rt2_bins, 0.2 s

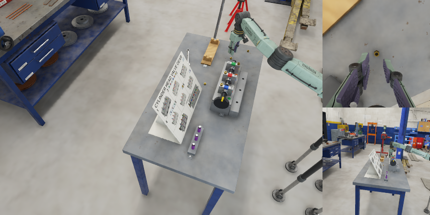R 879 -168 74, 0 1 -100, -37 -93 -1, 28. Base. Camera 499 1117 1107, 38 -47 -80, -80 -60 -3

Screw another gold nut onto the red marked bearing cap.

0 128 127 126 126 127 130 196 128 128 128
